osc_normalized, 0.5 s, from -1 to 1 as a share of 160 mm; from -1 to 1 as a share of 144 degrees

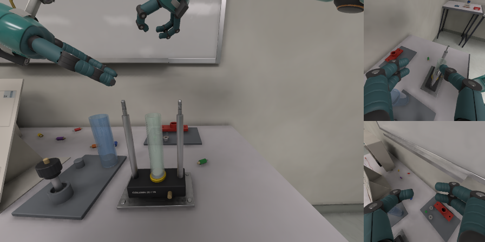R 587 -290 1175, 84 15 -52, 17 -99 0, 38, tips 0 -28 129, 12 27 130, -12 27 130. L 476 -119 1051, -20 -83 -53, -97 24 -1, 62, tips 0 40 146, 12 -39 146, -12 -39 147. Base. Head -41 21. Camera 178 -60 1059, 71 -61 -36, -65 -76 0

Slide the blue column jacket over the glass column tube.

[0.000, 0.000, 0.000, 0.000, 0.000, 0.000, 0.40, 0.000, 0.000, 0.000, 0.000, 0.000, 0.000, 0.000, 0.000, 0.000, 0.481, 0.299, -0.275, -0.006, 0.005, 0.081, 0.02, 0.000, 0.000, 0.000, 0.000, 0.000, 0.000, 0.000, 0.000, 0.000, 0.000, 0.000, 0.000, 0.000, 0.000]
